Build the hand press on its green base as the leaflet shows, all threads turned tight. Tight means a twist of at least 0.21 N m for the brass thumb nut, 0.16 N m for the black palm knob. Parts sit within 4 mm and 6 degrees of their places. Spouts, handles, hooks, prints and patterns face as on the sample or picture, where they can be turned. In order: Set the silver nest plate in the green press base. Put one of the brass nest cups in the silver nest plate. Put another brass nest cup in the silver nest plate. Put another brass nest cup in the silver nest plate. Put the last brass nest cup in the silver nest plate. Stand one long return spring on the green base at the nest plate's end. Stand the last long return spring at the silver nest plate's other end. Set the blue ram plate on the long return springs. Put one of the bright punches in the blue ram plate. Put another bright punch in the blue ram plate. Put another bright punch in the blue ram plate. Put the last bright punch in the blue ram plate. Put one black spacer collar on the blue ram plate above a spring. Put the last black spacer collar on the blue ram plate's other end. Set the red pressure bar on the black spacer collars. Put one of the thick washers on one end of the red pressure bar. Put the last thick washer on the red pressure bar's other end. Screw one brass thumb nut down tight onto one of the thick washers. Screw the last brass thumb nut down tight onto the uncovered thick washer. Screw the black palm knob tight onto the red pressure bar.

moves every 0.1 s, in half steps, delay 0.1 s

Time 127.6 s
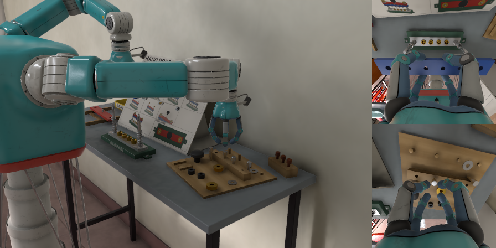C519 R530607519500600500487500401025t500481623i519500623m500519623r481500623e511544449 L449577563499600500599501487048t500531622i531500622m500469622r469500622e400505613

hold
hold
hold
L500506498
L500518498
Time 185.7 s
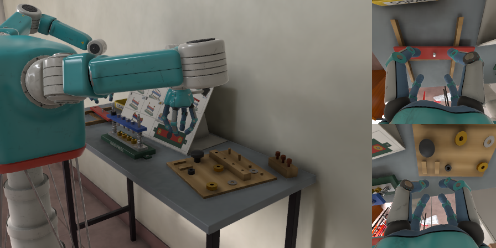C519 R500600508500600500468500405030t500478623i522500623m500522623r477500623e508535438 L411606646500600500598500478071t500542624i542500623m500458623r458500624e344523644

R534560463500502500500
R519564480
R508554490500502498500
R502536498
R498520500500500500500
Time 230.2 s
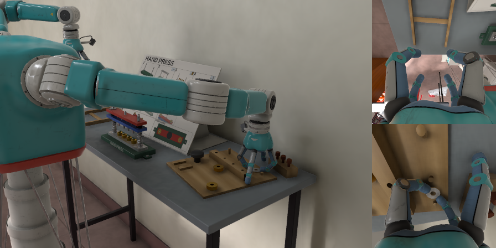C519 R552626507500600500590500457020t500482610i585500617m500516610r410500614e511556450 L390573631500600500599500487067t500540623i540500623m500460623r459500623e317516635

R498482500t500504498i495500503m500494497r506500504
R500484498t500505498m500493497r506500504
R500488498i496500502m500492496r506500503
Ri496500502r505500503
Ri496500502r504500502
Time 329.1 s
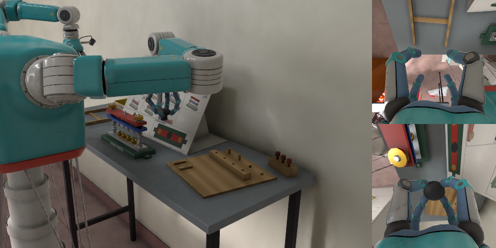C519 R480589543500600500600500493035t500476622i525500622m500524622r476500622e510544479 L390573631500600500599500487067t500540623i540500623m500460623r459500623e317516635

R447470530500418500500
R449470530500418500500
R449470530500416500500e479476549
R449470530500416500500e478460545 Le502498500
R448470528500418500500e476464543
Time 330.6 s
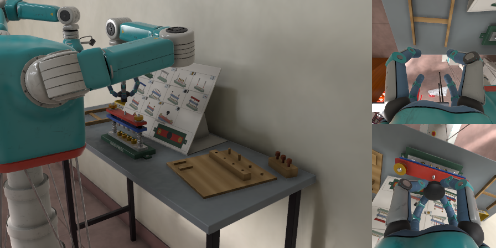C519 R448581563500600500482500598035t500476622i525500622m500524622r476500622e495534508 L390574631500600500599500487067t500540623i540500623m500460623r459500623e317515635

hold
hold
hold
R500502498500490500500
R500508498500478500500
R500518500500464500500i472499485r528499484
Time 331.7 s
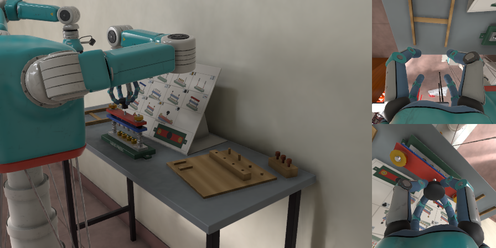C519 R449588563500600500446500584035t500476622i525500622m500524622r476500622e496540508 L390573631500600500599500487067t500540623i540500623m500460623r459500623e317515635

R500510500i472499485m501471484r528499484
R498510498i472499485m501471484r528499484
R498508498i472498485m501471484r528498484
R500508500i472498485m501471484r528498485
R500504500i472498485m501471484r528498485
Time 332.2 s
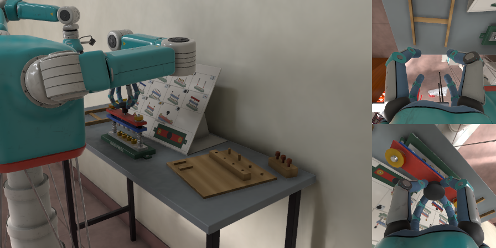C519 R449591563500600500446500584035t500476622i525500622m500524622r476500622e496541508 L390573631500600500599500487067t500540623i540500623m500460623r459500623e317515635

R500500500i472498485m501471484r527498485
Ri472498485m501471484r528498485
Ri472498485m501471484r528498485
Ri472498485m501471484r528498485
Ri472498485m501471484r528498485
R500500500500506500500t500518492i474498487m501473486r526498487
R500500500500542500500t500516493i477498489m501476488r523498489
R500500500500582500500t500514494i479498491m501478490r521498491
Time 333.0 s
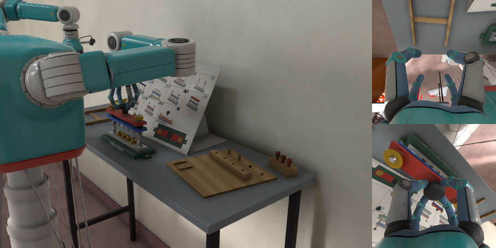C519 R449592563500600500451500587035t500476622i525500622m500524622r476500622e496541508 L390573631500600500599500487067t500540623i540500623m500460623r459500623e317515635

R500500500500600500500t500513495i481498492m501480491r519498492
R500500500500604500500t500512495i482498493m501481492r518498492
R500500500500606500500i482498493m501482492r517498493
R500500500500604500500t500512495i483498493m501483493r516498493
R500500502500604500500t500511495i483498493m501483493r516498493
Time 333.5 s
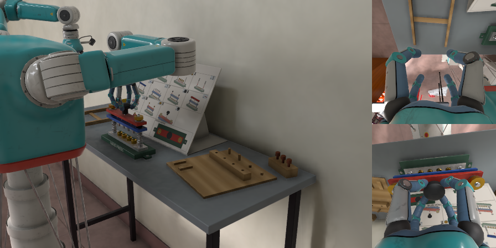C519 R449592563500600500541500591036t500476622i525500622m500525622r476500622e496540508 L390573631500600500599500487067t500540623i540500623m500460623r459500623e317515635

R500500502500604500500i484498493m501483493r516498493
R500500502502604500500i484497493m501484493r516497493
R500500502502604500500i484497494m501484494r516497494
R500498502500604500500i485497494m501484493r516497493
R500498502500604500500i485497494m501484493r516497493
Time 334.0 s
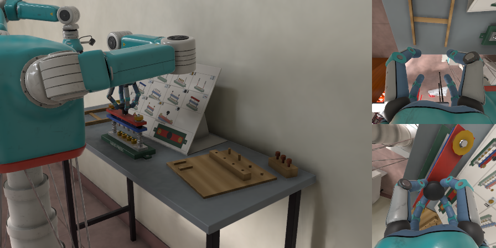C519 R449592563500600500600500508036t500475622i525500622m500525622r476500622e496539508 L390573631500600500599500487067t500540623i540500623m500460623r459500623e317515635

R502500502500604500500t500511496i485497494m501484493r516497494
R502500502500606500500i485497494m501484494r516497494
R502498502500606498500i485497494m501484494r516497494
R502498502502604498500i485497494m501484493r516497493
R502500500502604500500i485497494m501484493r516497493
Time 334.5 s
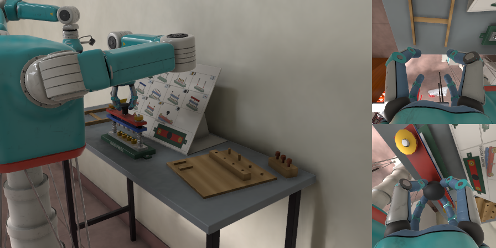C519 R449592563500600500562499422036t500476622i525500622m500525622r475500622e496538508 L390573631500600500599500487067t500540623i540500623m500460623r459500623e317515635

R502498500500604500500i485497494m501484493r516497493
R502498502500604500500i485497494m501484493r515497493
R502498500500604498500i485497494m501484493r515497493
R502498500500604498500i485497494m501484493r516497494
R502498500500604500500i485497494m501484493r516497494
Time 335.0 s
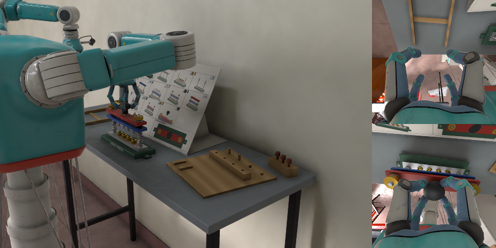C519 R449592563500600500480500402036t500476622i525500622m500525622r475500622e495536508 L390573631500600500599500487067t500540623i540500623m500460623r459500623e317515635

R502498500500606500500i485497494m501484493r515497494
R502498500500606500500i485497494m501484493r515497494
R500498500500604500500i485497494m501484493r515497494
R500498500500604500500i485497494m501484493r515497494
R500498500500604500500i485497494m501484493r515497494
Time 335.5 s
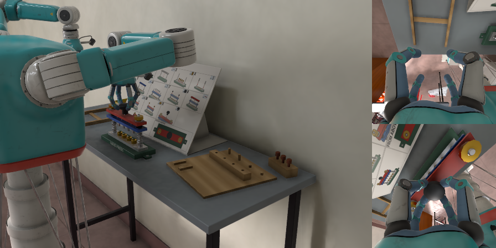C519 R449592563500600500407500463036t500476622i525500622m500525622r476500622e495534508 L390573631500600500599500487067t500540623i540500623m500460623r459500623e317515635

R500498500500602500500i485497494m501484493r515497494
R500498500500602500500i485497494m501484493r515497494
R500498500500596500500i484497494m501484493r515497494
R500498500500560500500i484497494m501484493r515497494
Ri484497494m501484493r515497494
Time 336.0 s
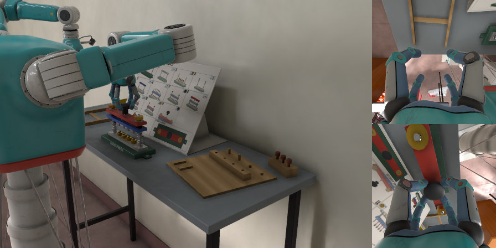C519 R449592563500600500414500551036t500476622i525500622m500525622r476500622e495532507 L390573631500600500599500487067t500540623i540500623m500460623r459500623e317515635

Ri484497494m501484493r515497494
R500498500500500500500i484497493m501484493r515497494
Rt500508497i488498496m501488496r511498496
Rt500503499i496499499m500496499r504499499
Rt500499500i501500500m500501500r499500500
Rt500498500i502500500m500502500r498500500
Rt500497500i503500500m500503500r497500500
Rt500497500r497500500
Ri502500500m500502500
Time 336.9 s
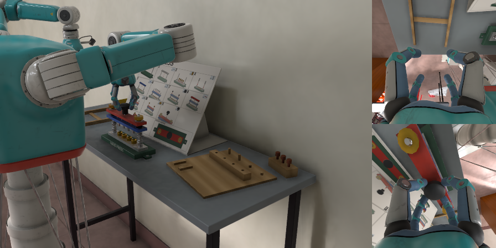C519 R449592563500600500416500554043t500472623i529500623m500528623r473500623e495532507 L390573631500600500599500487067t500540623i540500623m500460623r459500623e317515635

Rr498500500
R498498498500492500500t500498500i501500500m500502500r498500500
R498498498500456500500i501500500r498500500
R498498498500418500500r498500500
R500496500500402500500i501500500
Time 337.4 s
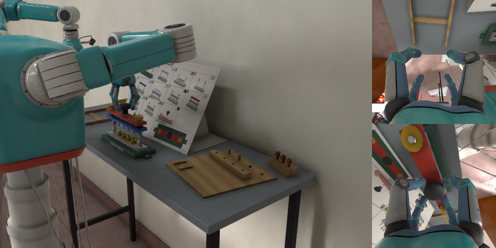C519 R449592563500600500406500533047t500470623i530500623m500530623r470500623e495533508 L390573631500600500599500487067t500540623i540500623m500460623r459500623e317515635

R500496500500398500500
R500498498500396500500t500499500
R498498498500398500500
R498498498502398500500m500501500
R500498500502396500500
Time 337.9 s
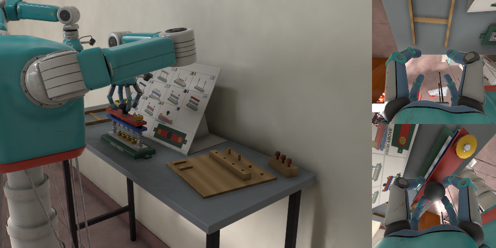C519 R449592563500600500426500433049t500469623i531500623m500531623r469500623e496535508 L390573631500600500599500487067t500540623i540500623m500460623r459500623e317515635

R500498500500396498500
R498496498500398498500
R498496498500398500500
R500498498500398500500
R500498498500398500500
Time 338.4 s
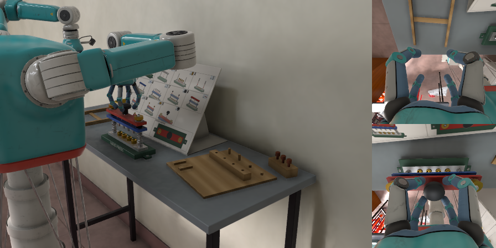C519 R449592563500600500505500400050t500469623i531500623m500532623r469500623e496537508 L390573631500600500599500487067t500540623i540500623m500460623r459500623e317515635

R498498500500396500500
R498498500500396500500
R500498498500398500500
R500498498500398500500
R500496500500398500500
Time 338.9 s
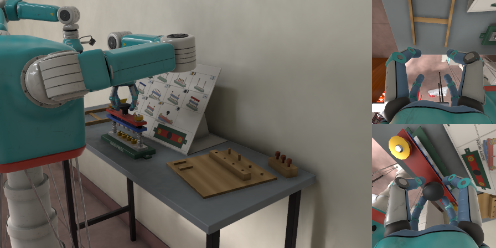C519 R449592563500600500590500457050t500469623i531500623m500532623r469500623e496539508 L390573631500600500599500487067t500540623i540500623m500460623r459500623e317515635

R498496500500396500500
R498498498500396500500
R500498498500398500500
R500498498500398500500
R500498498500398500500
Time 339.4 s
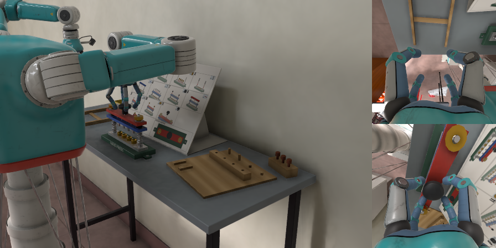C519 R449592563500600500586500551050t500469623i531500623m500532623r469500623e496540508 L390573631500600500599500487067t500540623i540500623m500460623r459500623e317515635

R498498498500396500500
R498498500500396500500
R498496500500398500500
R500496500500398500500
R500498498500396500500
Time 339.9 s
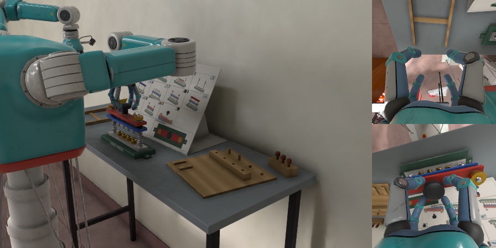C519 R449592563500600500505500600050t500469623i531500623m500532623r469500623e496541508 L390573631500600500599500487067t500540623i540500623m500460623r459500623e317515635

R500498498500398500500
R500498498500406500500
R500498500500440500500
hold
hold
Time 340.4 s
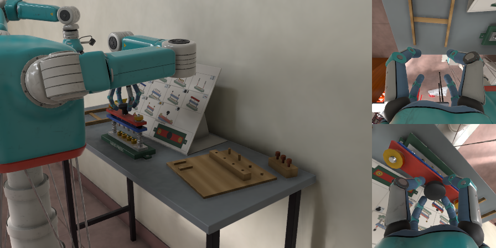C519 R449592563500600500443500582050t500469623i531500623m500532623r469500623e496542508 L390573631500600500599500487067t500540623i540500623m500460623r459500623e317515635

Rt500503500i497500500m500497500r503500500
R498496498t500510500i491500500m500490500r509500500
Rt500503500i495500499m500495499r505500499
Rt500501500i501500500m500498500r501500500
Rt500501500i499500500r499500500
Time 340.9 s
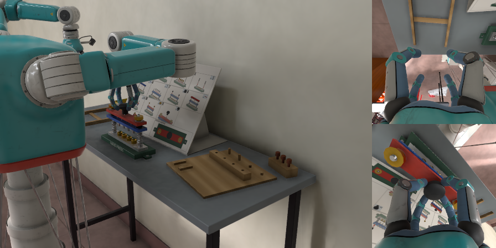C519 R449592563500600500443500582041t500473623i528500623m500527623r474500622e496542508 L390573631500600500599500487067t500540623i540500623m500460623r459500623e317515635

Rt500506499i492500498m500492498r507500499
Rt500511497i484500495m500485495r514500496
Rt500513495i480500492m500481492r518500493
Rt500510496i484500494m500485494r514500494
Rt500508497i487500496m500488496r510500496
R500498500500506500500
R500498500500542498500i487500495
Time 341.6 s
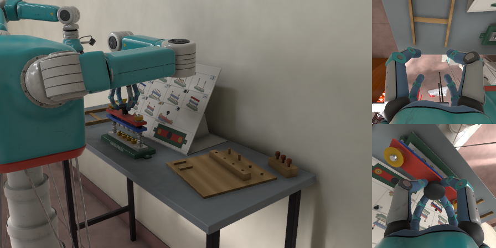C519 R449592563500600499444500583036t500475623i526500623m500525623r476500622e496542508 L390573631500600500599500487067t500540623i540500623m500460623r459500623e317515635

R500498498502582498500
R500498500502600500500
R500498500500604500500
R500498500500604500500t500509496i486500495r511500495
R498498500500604500500t500510496i484500494m500486494r513500495
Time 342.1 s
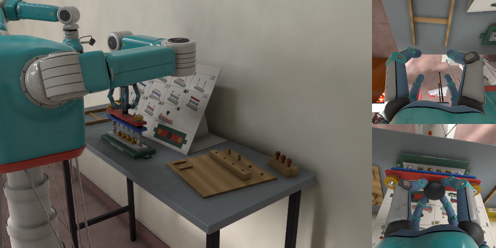C519 R449592563500600499531500595036t500475623i526500623m500525623r476500622e496541508 L390573631500600500599500487067t500540623i540500623m500460623r459500623e317515635

R500496500500602500500t500512495i483500493m500484493r515500494
R500496502502602500500i482500493m500483493r516500493
R500498502502604500500
R500496502500604500500
R500496502500604500500
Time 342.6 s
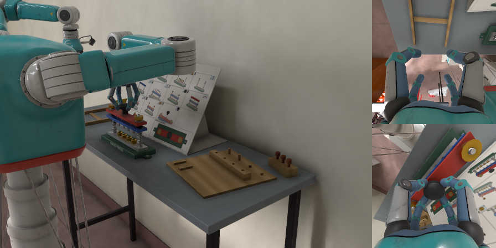C519 R449592563500600500593500537036t500475623i525500623m500524622r476500622e496540508 L390573631500600500599500487067t500540623i540500623m500460623r459500623e317515635

R500496502500604500500
R500496502502604500500
R500496502500604498500
R500496502500604498500
R502496502502602500500
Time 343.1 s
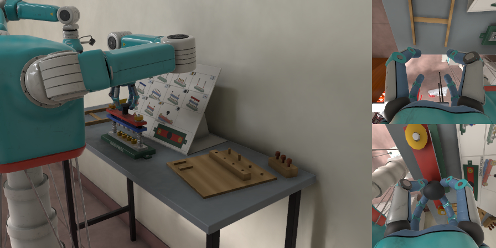C519 R449592563500600499582499443036t500475623i525500623m500524622r476500622e496538508 L390573631500600500599500487067t500540623i540500623m500460623r459500623e317515635

R502496502502602500500
R502496502500604500500
R502496502500604500500
R502496502500604498500
R502496500500604498500
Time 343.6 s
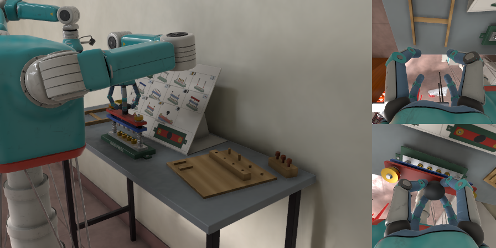C519 R449592563500600500498500400036t500475623i525500623m500525623r476500622e495537508 L390573631500600500599500487067t500540623i540500623m500460623r459500623e317515635

R502496500500604500500
R502496500500604500500
R502496500500604500500
R502496500500604498500
R502496500500602498500
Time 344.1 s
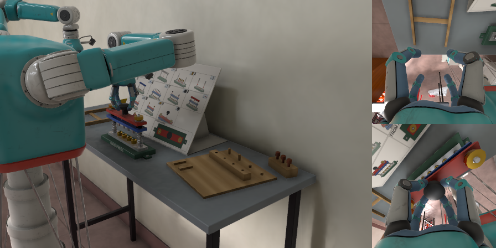C519 R449592563500600500416500446036t500475623i525500623m500525623r476500622e495535508 L390573631500600500599500487067t500540623i540500623m500460623r459500623e317515635

R502496500500602500500
R502496500502604500500
R500496500500604500500
R500496500500598500500
R500496500500560500500t500510496i485499494m500486494r513499494
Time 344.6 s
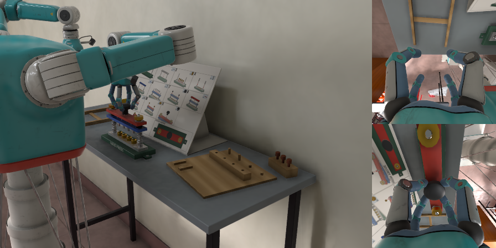C519 R449592563500600500408500540036t500475623i526500623m500525623r476500622e495532508 L390573631500600500599500487067t500540623i540500623m500460623r459500623e317515635

R500496498500520500500t500509497i487499495m500488496r511499496
Rt500508497i488499495m500489496r510499496
Ri488499495r510499496
Rt500506498i491499497m500491497r508499497
Rt500502499i497500499m500497499r503500499
Rt500499500i501500500m500501500r499500500
Rt500498500i502500500m500502500r498500500
Rt500497500i503500500m500503500r497500500
Rt500496500i504500500m500504500r496500500
